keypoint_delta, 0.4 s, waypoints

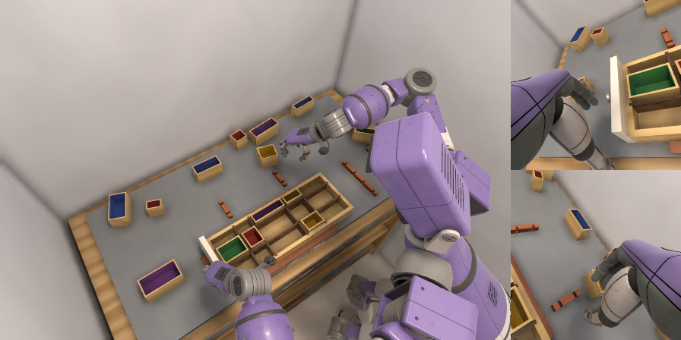R 134 919 717, 0 100 0, -90 0 45, 42, tips 12 23 124, 21 79 125, 4 80 125, -10 40 66. L -81 959 301, 3 100 -1, 84 -3 -54, 86, tips 10 8 124, 22 -92 125, 4 -94 126, -10 -40 66. Base. Camera 1104, 0 81 58, 100 0 0

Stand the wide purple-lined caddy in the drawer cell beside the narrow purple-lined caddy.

R500500499504499499496499503t500500500i501500500m500500500r500500500 L429509503457502509537498491t506480501i502519500m502519500r500500501 B500500500
